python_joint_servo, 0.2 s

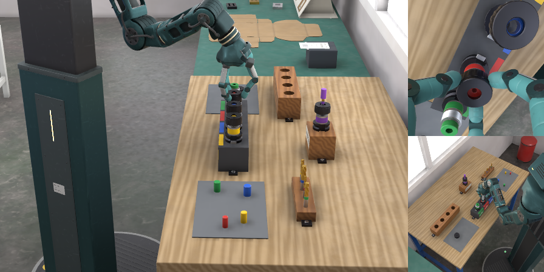R joints 94 22 97 19 -85 153, 84 -464 142, 0 1 -100, -46 89 1, 37, tips 0 -28 151, 22 13 151, -23 13 152. Torso joints 796. Base. Camera -1470 -1361 849, 76 49 -42, 54 -84 -1
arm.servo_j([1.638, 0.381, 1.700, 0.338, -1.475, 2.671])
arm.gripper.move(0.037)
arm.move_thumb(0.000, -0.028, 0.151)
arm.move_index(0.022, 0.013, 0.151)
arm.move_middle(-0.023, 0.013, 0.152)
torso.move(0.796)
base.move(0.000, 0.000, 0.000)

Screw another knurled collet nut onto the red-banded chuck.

arm.servo_j([1.596, 0.360, 1.735, 0.145, -1.413, 2.946])
arm.gripper.move(0.023)
arm.move_thumb(0.000, -0.025, 0.150)
arm.move_index(0.018, 0.011, 0.149)
arm.move_middle(-0.019, 0.010, 0.150)
